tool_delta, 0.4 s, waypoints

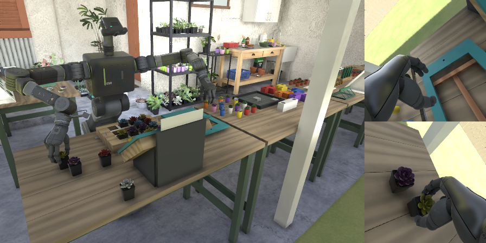R -504 574 862, 0 100 0, -15 0 -99, 51, tips 15 15 124, 24 81 125, 6 80 125, -10 40 62, -21 40 55. L 159 464 1339, 0 100 0, -61 0 79, 57, tips 15 -11 124, 23 -83 125, 6 -82 125, -10 -40 66, -21 -39 60. Base. Camera 627, 1 41 91, 100 -3 0

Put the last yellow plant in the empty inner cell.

R501497448500500500485t500511499i499494500m500494499r500500496l500500498 L500500500500500500501t500500500i500500500m500500500r500500499l500500500 B500500500
